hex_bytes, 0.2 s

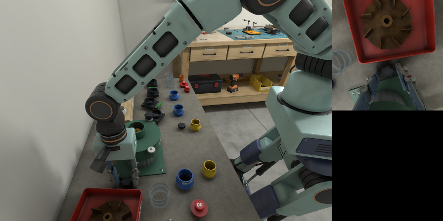R -133 476 316, 0 100 -1, -100 0 -5, 44. Base. Camera 505, -1 57 82, 100 2 0

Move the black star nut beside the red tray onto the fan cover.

8057FE801800800800F59800800800
